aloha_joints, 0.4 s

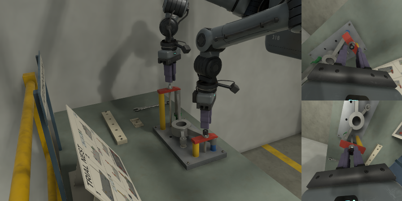R joints 120 35 -121 105 -71 20 -144, 490 -212 249, 0 0 -100, 87 50 0, 16. L joints 102 9 -113 93 -68 10 129, 466 16 147, 0 0 -100, 70 71 0, 30. Torso joints 491. Camera 919 677 587, -32 -86 -40, -92 38 -6
[1.772, 0.157, -1.971, 1.626, -1.193, 0.176, 2.253, 0.32, 2.095, 0.619, -2.119, 1.828, -1.244, 0.350, -2.518, 0.17, 0.491]

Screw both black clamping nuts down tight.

[1.772, 0.157, -1.971, 1.626, -1.193, 0.177, 2.251, 0.32, 2.083, 0.625, -2.130, 1.816, -1.236, 0.339, -2.534, 0.01, 0.491]
